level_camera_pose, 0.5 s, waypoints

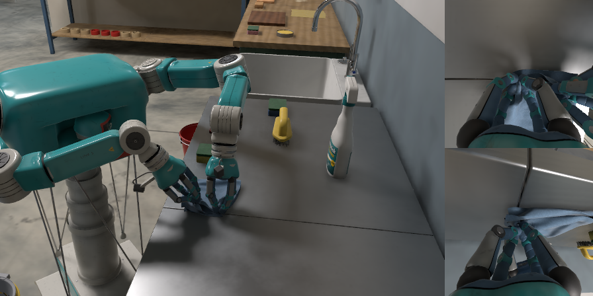R -56 619 824, 62 78 -1, 52 -41 75, 0, tips 0 -3 120, 10 0 128, 0 6 124, -4 0 126. L 5 637 812, -6 93 -35, -78 -26 -57, 7, tips 0 9 126, 10 0 126, 0 -12 123, -9 0 123. Camera 653, 1 50 87, 100 -2 0
R486655456562578499552459575000t500500500i500500500m500500500r500500500 L501659453494593465422474443007t500500500i500500500m500500500r500500500

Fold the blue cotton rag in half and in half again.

Rt500527476i447500443m500460452r546500447 L501659453494594466422474443000t500464467i455500448m500542457r542500455
